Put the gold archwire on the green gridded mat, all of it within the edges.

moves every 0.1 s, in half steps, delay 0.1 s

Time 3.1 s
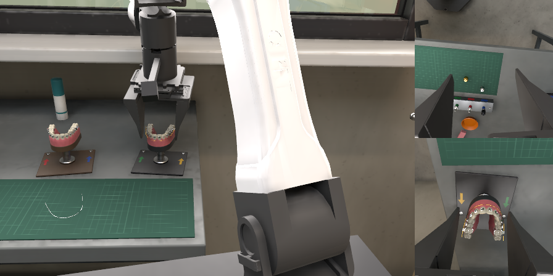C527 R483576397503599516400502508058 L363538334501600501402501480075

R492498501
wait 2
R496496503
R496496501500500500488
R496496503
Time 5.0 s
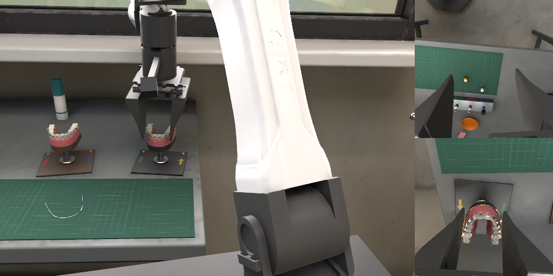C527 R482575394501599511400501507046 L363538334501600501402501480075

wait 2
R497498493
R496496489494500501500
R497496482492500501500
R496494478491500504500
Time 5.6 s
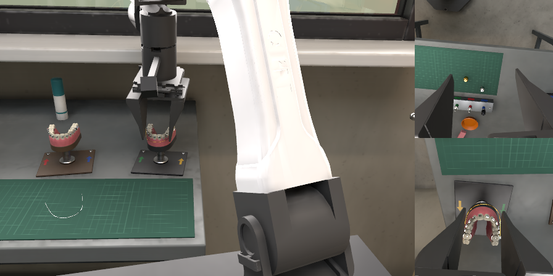C527 R482575393501600509400501507043 L363538334501600501402501480075

R492494479489500504500
R493492471487500505500
R495490464484500503500
R494492454486500503500
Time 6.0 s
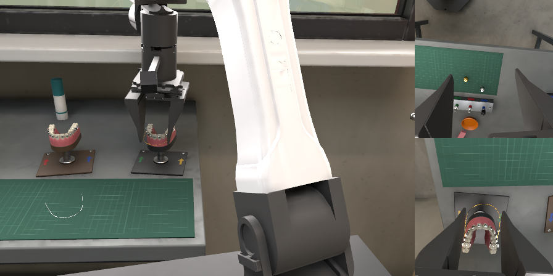C527 R481574389500600502400499507043 L363538334501600501402501480075

R491496441488500502500
R490504423490500502500
R488512415494500501500
R490526416494500501500
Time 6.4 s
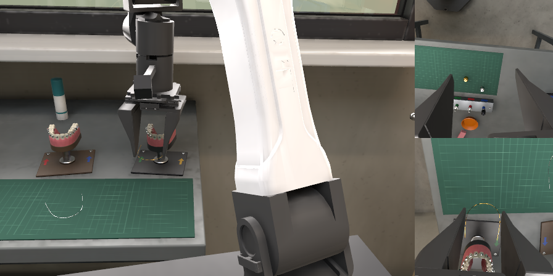C527 R480576376500600493400500506043 L363538334501600501402501480075

R494540424494500501500
R497552442492502500500
R499558460491502498500
R496550478494502499500
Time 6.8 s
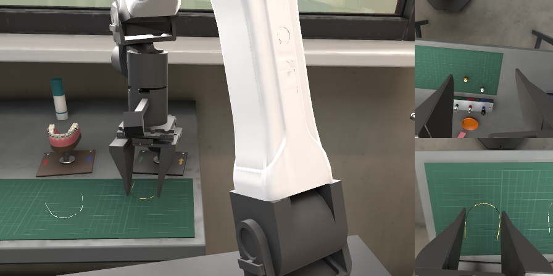C527 R480584363501599488400502506043 L363538334501600501402501480075

R497544484
R499532486
R498524488
hold
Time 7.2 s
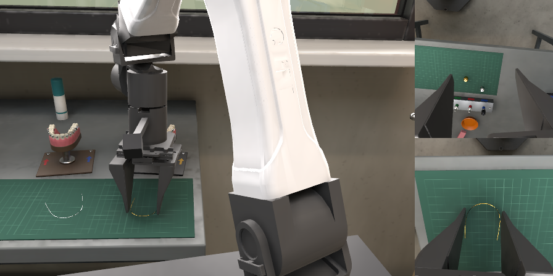C527 R480590362502599487400503506043 L363538334501600501402501480075

R497512493
hold
hold
R497508493496500501525
hold
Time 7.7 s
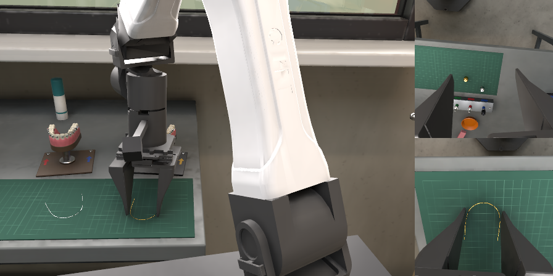C527 R480591362502599487400503506045 L363538334501600501402501480075

hold
hold
R503496495500500498507
R500472500
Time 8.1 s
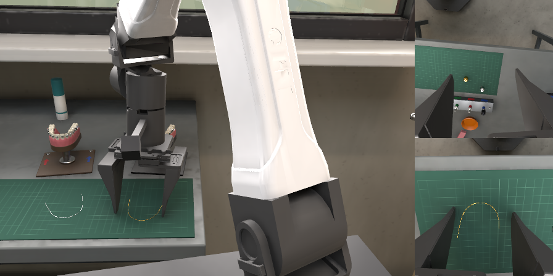C527 R478590362500599486400500506075 L363538334501600501402501480075

R500444498502500498500
R494416501
R492400500
R495398497
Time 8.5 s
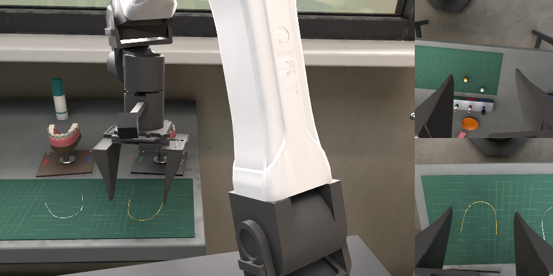C527 R479581360501599485400502506075 L363538334501600501402501480075

R500410490
R502430489
R503452493
hold
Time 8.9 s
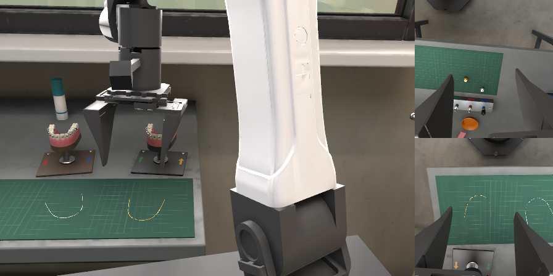C527 R479567358500599485400501506075 L363538334501600501402501480075

R498482502
hold
hold
hold
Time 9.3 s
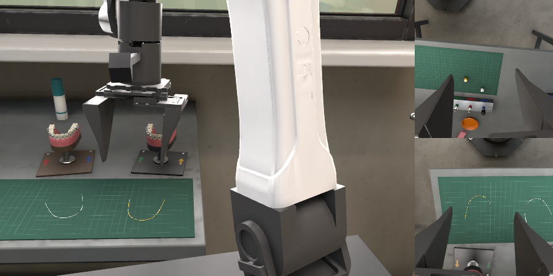C527 R479565357501599485400501506075 L363538334501600501402501480075

hold
hold
hold
hold
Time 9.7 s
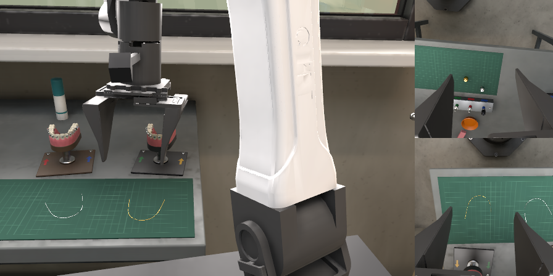C527 R479565357501599485400501506075 L363538334501600501402501480075

hold
hold
hold
hold
hold
hold
R498488502
done
